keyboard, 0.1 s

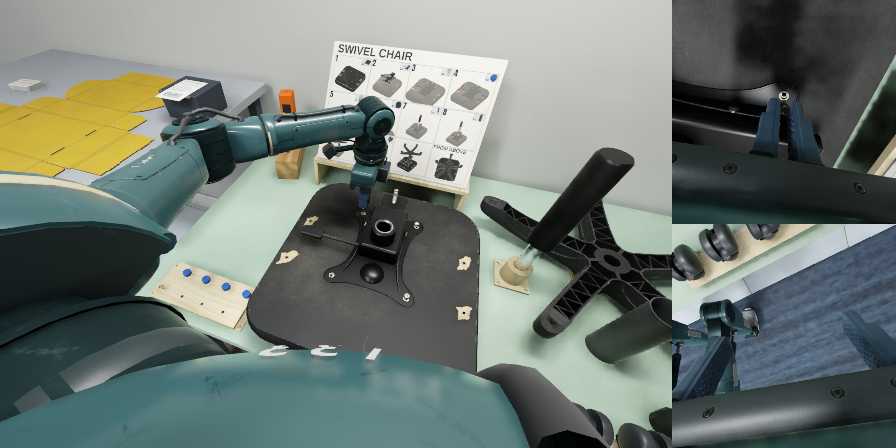R 485 337 -98, -1 100 -1, 85 0 -53, 110. L 69 461 491, 0 100 0, 35 0 94, 10. Base. Head 32 48. Camera 587, 0 74 67, 100 0 0

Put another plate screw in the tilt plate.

L> f3 x10
